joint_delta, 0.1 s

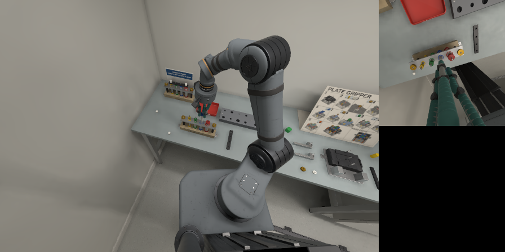R joints 43 -72 28 105 -14 55 9, 489 69 191, 0 1 -100, 9 -100 -1, 19. Torso joints 855. Camera 9 166 825, 54 -2 -84, -5 -100 0

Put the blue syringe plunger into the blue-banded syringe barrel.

R506494524510512460512492
